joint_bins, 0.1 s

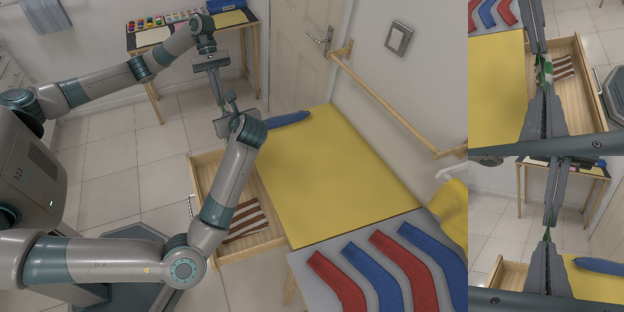R joints 68 17 -40 79 98 -80 -40, 698 51 1072, -3 86 -51, 100 3 0, 3. L joints 75 31 -44 78 99 -98 -45, 698 136 1063, -2 -64 -77, -100 3 1, 3. Torso joints 647. Base. Camera 582 -583 1641, 12 63 -77, 95 -29 -9

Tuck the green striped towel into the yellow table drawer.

128 128 128 128 128 128 128 2 128 128 128 128 128 128 128 3 128 128 128 128
